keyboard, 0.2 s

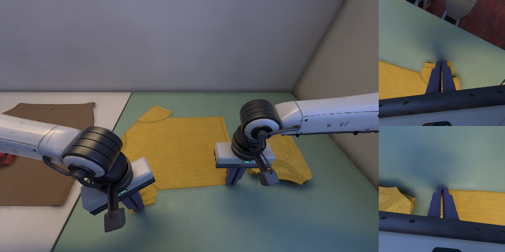R 129 445 203, 0 100 0, -100 0 0, 6. L -143 445 132, 0 100 0, -85 0 -53, 4. Base. Head 3 45. Camera 1260, 0 71 71, 100 0 0

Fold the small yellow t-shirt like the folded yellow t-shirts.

R> r1 x6 L> a1 r1 x4
